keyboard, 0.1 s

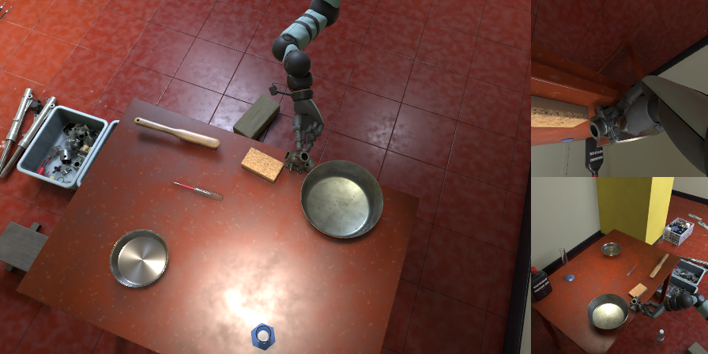R 108 1047 530, -18 2 -98, 52 85 -7, 0, tips 15 41 124, 21 49 123, 5 56 126, -12 43 56, -28 40 51. Base. Camera 1087, 1 92 39, 100 -1 0

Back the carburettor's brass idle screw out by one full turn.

> i1 j5
